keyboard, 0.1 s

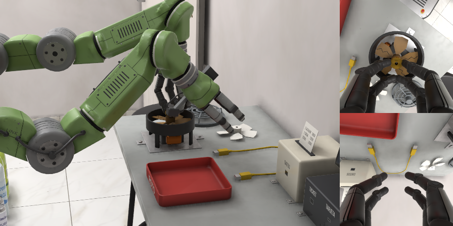R 137 487 1226, 64 73 25, -36 0 93, 36, tips 18 -26 147, 18 26 146, -18 26 146, -18 -26 147. L 13 523 1387, 0 100 0, -69 0 73, 18, tips 18 17 146, 18 -17 146, -18 -6 142, -18 6 142. Base. Camera 609, 0 36 93, 100 0 0

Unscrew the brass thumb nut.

L> a4 w2 q13 x15
